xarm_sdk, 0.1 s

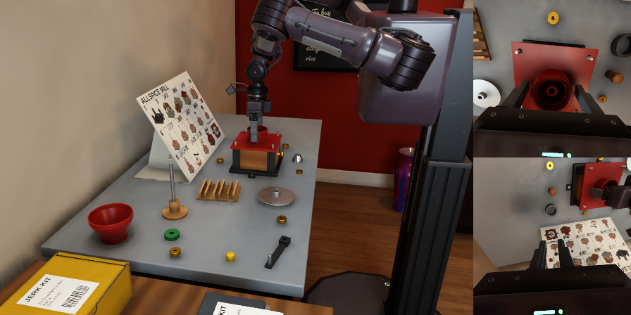R 479 -300 301, 24 20 -95, -1 98 20, 20. L 440 -63 116, 0 0 -100, -2 -100 0, 84. Base. Camera 252 1127 553, 19 -90 -40, -98 -21 -1
right.set_servo_cartesian([478.8, -299.9, 301.5, 167.9, 13.7, 177.7])
right.set_gripper_position(155)
left.set_servo_cartesian([440.3, -63.0, 116.0, 179.9, 0.0, -1.4])
left.set_gripper_position(649)
base.move(0.0, 0.0, 0.0)

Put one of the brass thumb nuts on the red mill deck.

right.set_servo_cartesian([478.7, -300.0, 301.7, 167.9, 13.7, 177.7])
left.set_servo_cartesian([440.0, -62.5, 126.3, 179.9, 0.0, -1.4])
base.move(-0.1, 0.0, 0.0)
